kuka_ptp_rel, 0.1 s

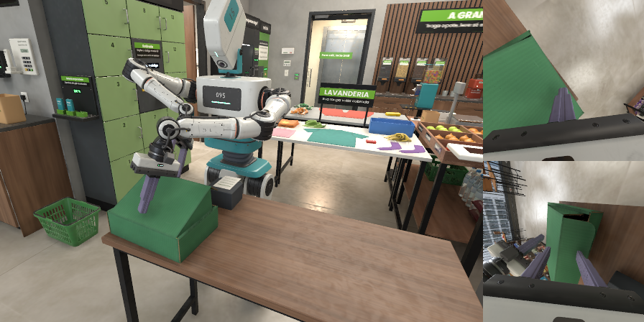R joints 113 17 -120 123 43 -60 29, 488 14 173, 67 27 -69, -71 -3 -71, 66. L joints 82 14 -78 56 74 -73 -71, 673 68 128, 31 -19 -93, 87 -33 36, 0. Torso joints 407. Base. Camera 1123 663 558, -81 -46 -36, -50 87 2

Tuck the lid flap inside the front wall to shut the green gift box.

R: GRIP(65.8)
L: PTP_REL {A1 -0.05, A2 -0.05, A3 0.00, A4 -0.13, A5 -0.01, A6 0.06, A7 -0.08}
